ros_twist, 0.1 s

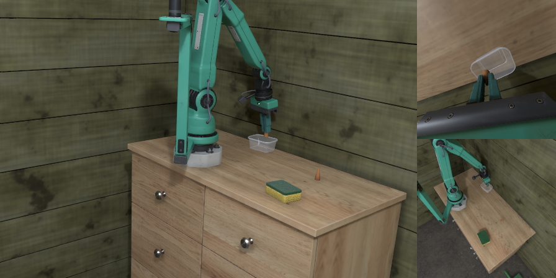R 238 167 87, 16 11 -98, -58 82 0, 10. Camera 149 -1680 553, -7 96 -27, 100 8 5

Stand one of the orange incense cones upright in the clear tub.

twist: {linear: {x: -0.001, y: 0.016, z: -0.070}, angular: {x: 0.02, y: 0.01, z: 0.10}}
gripper: {position: 0.008}
